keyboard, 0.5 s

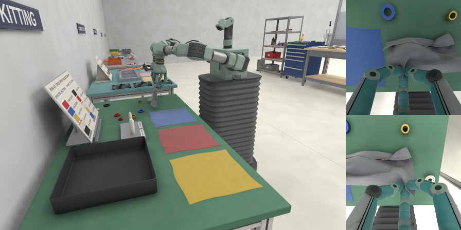R -139 332 1536, -9 100 -2, 28 5 96, 2, tips 0 -8 145, 14 8 142, 2 3 144. L -109 333 1390, -10 100 -2, -69 -5 73, 2, tips 0 9 145, 8 -5 142, -7 -4 144. Base. Camera 481, -2 37 93, 100 5 0

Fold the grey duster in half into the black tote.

R> d1 r53 w1 k1 j4 L> d2 r53 k1 j3 x2
